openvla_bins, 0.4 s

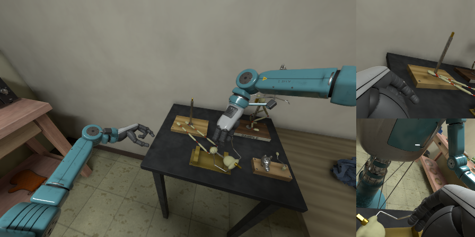R 176 84 499, 7 81 58, -81 38 -45, 24, tips 15 27 125, 21 66 125, 4 66 125. L -132 96 609, 84 53 14, -26 62 -74, 28, tips 16 -17 125, 15 -76 125, 6 -43 74. Base. Head -6 40. Camera 1379, 0 -77 -64

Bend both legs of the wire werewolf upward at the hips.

126 159 155 130 136 116 34 129 135 126 128 124 127 128 126 127 128 128 128 128 128 128 74 128 128 128 128 128 128 128 128 128 128 128 128 128 128
